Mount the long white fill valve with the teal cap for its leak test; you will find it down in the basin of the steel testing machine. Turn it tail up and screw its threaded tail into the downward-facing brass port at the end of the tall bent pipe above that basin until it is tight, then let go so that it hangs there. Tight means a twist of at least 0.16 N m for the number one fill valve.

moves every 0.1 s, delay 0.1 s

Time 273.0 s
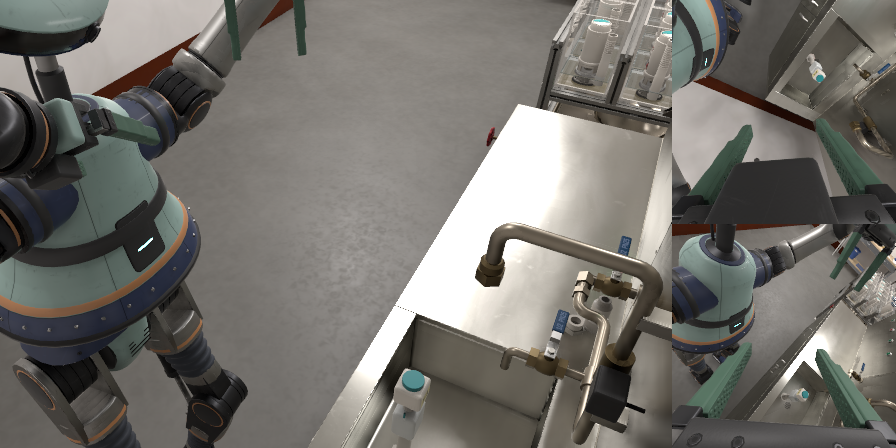C541 R441592384516561578591461512080e385609326 L476596450509590457598499518080e473589530

hold
R500502500 L500502500
R500508500e500508500 L500508500e500508500
R500516500e500517500 L500516500e500517500
R500523500e500522500 L500523500e500522500
R500527500e498525499 L500527500e501524502
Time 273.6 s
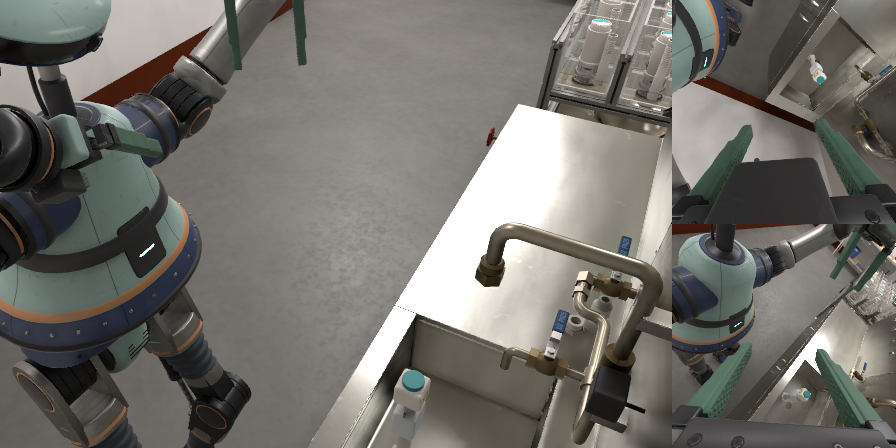C541 R441599384516561578591461512080e385615326 L476602450509590457598499518080e473596530

R500525500e499524499 L500525500e501523502
R500521500e500521500 L500521500e500521500
R500520500e500520500 L500520500e500521500
R500520500e500520500 L500520500e500520500
R500520500e500520500 L500520500e500520500
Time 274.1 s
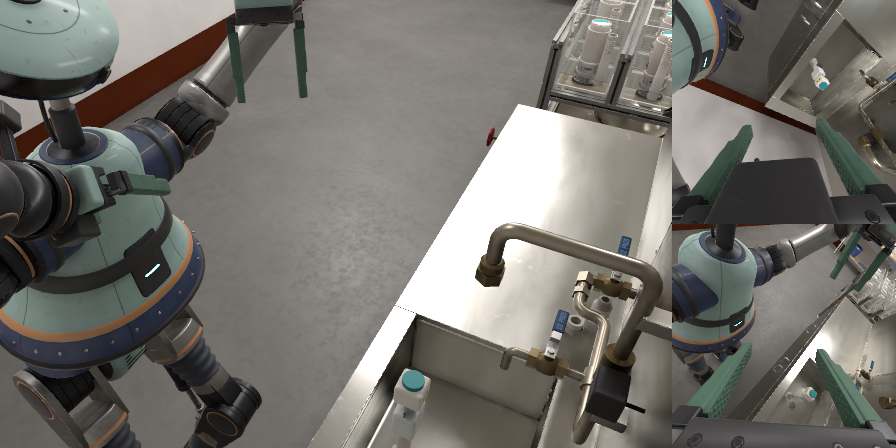C541 R441611384516561578591461512080e384627325 L476615450509590457598499518080e473607530

R500520500e501520500 L500520500e500520499
R500516500e502518502 L500516500e499518498
R500508500e503511502 L500508500e498512497
L500502500
hold
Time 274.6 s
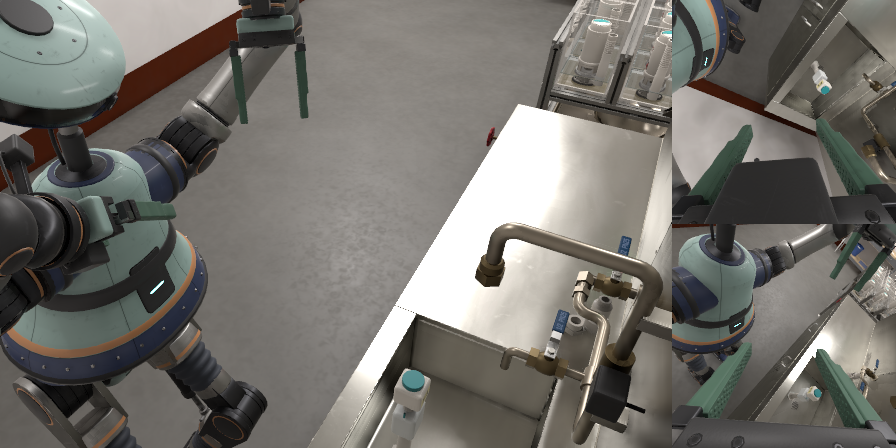C541 R441618384516561578591461512080e385634326 L476621450508590457598499518080e473615530

hold
hold
L501502498499501500500
L502509487493505503500
L505518475487509505500
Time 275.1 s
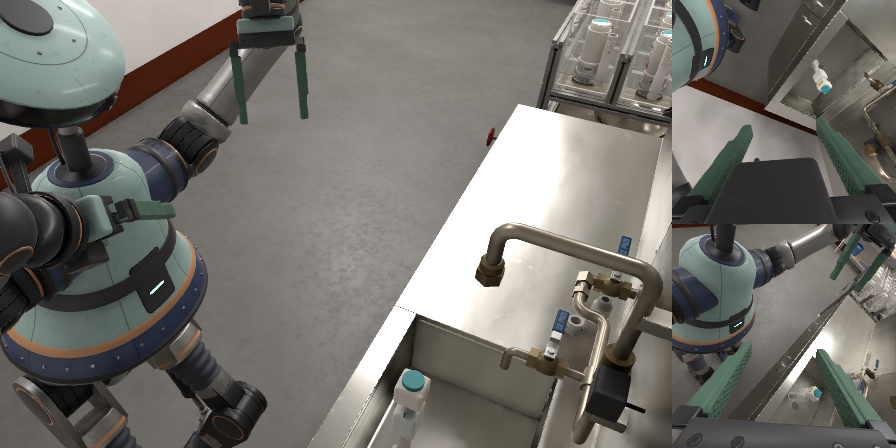C541 R441618384516561578591461512080e385634326 L476623447506588453599502515080e474617530

R501501500 L508525466482512507500
L508529460478514508500
L509530458474512508500
L511530459473509507500
L513531461472504507500
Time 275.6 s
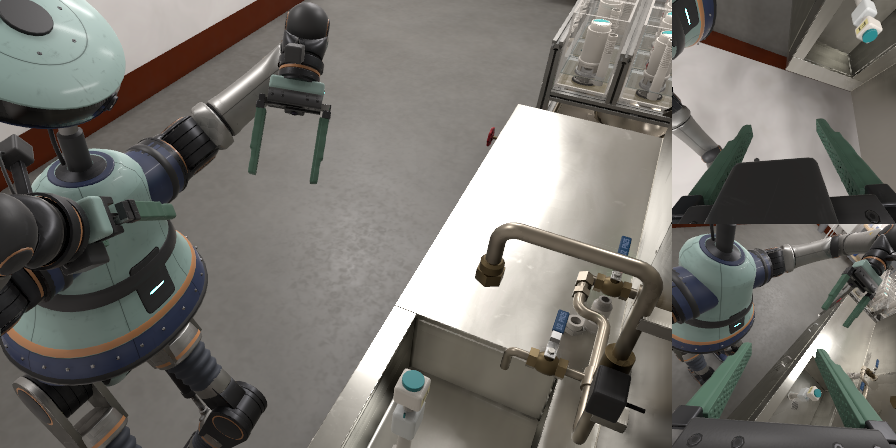C541 R441618384516561578591461512080e385634326 L481638427482561423598516489080e484636535

L516532462471500507500e507538511
L519534465472495505500
L523536467473490504500
L526539470475485504500
L528542475478480504500
